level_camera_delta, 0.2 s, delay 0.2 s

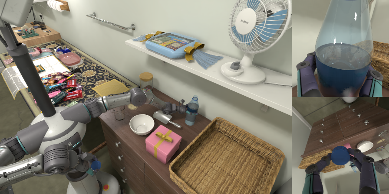R -184 562 305, 38 86 35, -47 -14 87, 25, tips 0 -19 96, 8 17 96, -8 17 97. L 301 689 734, 100 -2 -7, -7 -1 -100, 73, tips 0 42 96, 8 -42 96, -8 -42 96. Camera 807, 0 63 78, 100 0 0

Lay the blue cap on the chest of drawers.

R501521509550529484485t500523490i500480492m500480492 L492498500500500500511t500508500i500492500m500492500
